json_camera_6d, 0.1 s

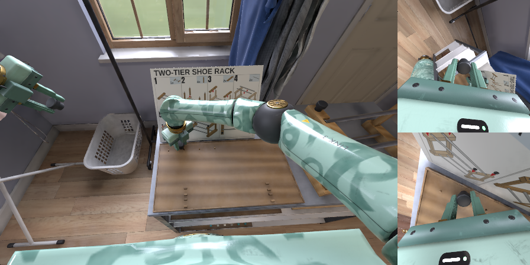R -75 50 662, 1 59 81, 73 -56 40, 30. L -403 -80 440, 14 25 96, 58 -81 13, 30. Base. Camera 594, 0 -59 -81
{"right": {"position": [-0.075, 0.050, 0.662], "rotation": [-0.682, -0.589, 0.434, 0.732, -0.556, 0.395], "gripper": 0.030}, "left": {"position": [-0.403, -0.080, 0.440], "rotation": [-0.804, -0.537, 0.254, 0.578, -0.806, 0.126], "gripper": 0.030}, "base": [0.000, 0.000, 0.000]}

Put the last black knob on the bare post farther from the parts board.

{"right": {"position": [-0.071, 0.029, 0.634], "rotation": [-0.719, -0.563, 0.408, 0.695, -0.589, 0.412], "gripper": 0.000}, "left": {"position": [-0.390, -0.081, 0.440], "rotation": [-0.804, -0.537, 0.254, 0.578, -0.806, 0.126], "gripper": 0.000}, "base": [0.000, 0.000, 0.000]}
